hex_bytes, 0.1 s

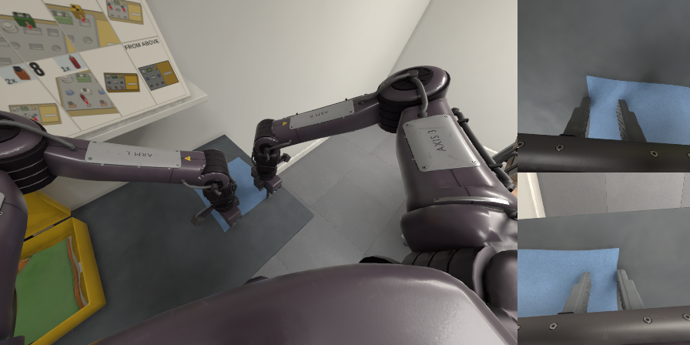R 26 585 358, 0 100 0, 66 0 -75, 34. L -105 586 246, 0 100 0, -66 0 75, 34. Base. Head -15 52. Camera 599, 0 79 61, 100 0 0

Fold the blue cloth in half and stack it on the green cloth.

8077F87CD800800800B168018077C7800800800AEF800800800800800
